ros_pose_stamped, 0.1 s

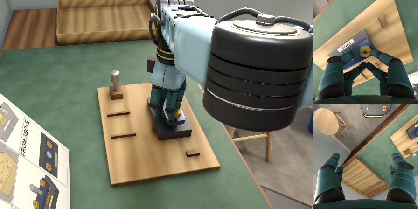R 500 -147 1115, 0 0 -100, 0 100 0, 112, tips 19 -66 131, 19 66 131, -19 66 131, -19 -66 131. L 398 245 885, 0 0 -100, -14 99 0, 20, tips 19 17 130, 19 -19 130, -19 -3 130, -19 6 130. Camera 179 743 1334, 34 -70 -63, -88 -47 4
right_pose: {position: {x: 0.4996, y: -0.1466, z: 1.1148}, orientation: {x: 0.000, y: -1.000, z: 0.000, w: 0.001}}
right_gripper: {position: 0.1117}
right_thumb: {thumb_x: 0.0186, thumb_y: -0.0659, thumb_z: 0.1312}
right_index: {index_x: 0.0186, index_y: 0.0657, index_z: 0.1312}
right_middle: {middle_x: -0.0186, middle_y: 0.0657, middle_z: 0.1312}
right_ring: {ring_x: -0.0186, ring_y: -0.0657, ring_z: 0.1312}
left_pose: {position: {x: 0.3976, y: 0.2449, z: 0.8853}, orientation: {x: 0.068, y: -0.998, z: 0.001, w: 0.001}}
left_gripper: {position: 0.0196}
left_thumb: {thumb_x: 0.0188, thumb_y: 0.0168, thumb_z: 0.1301}
left_index: {index_x: 0.0186, index_y: -0.0190, index_z: 0.1305}
left_middle: {middle_x: -0.0186, middle_y: -0.0033, middle_z: 0.1304}
left_ring: {ring_x: -0.0186, ring_y: 0.0063, ring_z: 0.1300}

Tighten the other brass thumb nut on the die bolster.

right_pose: {position: {x: 0.4994, y: -0.1464, z: 1.1150}, orientation: {x: -0.001, y: -1.000, z: 0.000, w: 0.001}}
left_pose: {position: {x: 0.3974, y: 0.2411, z: 0.8856}, orientation: {x: -0.041, y: -0.999, z: 0.001, w: 0.001}}
left_gripper: {position: 0.0048}
left_thumb: {thumb_x: 0.0187, thumb_y: -0.0057, thumb_z: 0.1194}
left_index: {index_x: 0.0186, index_y: 0.0150, index_z: 0.1116}
left_middle: {middle_x: -0.0186, middle_y: 0.0283, middle_z: 0.1066}
left_ring: {ring_x: -0.0186, ring_y: -0.0247, ring_z: 0.1080}
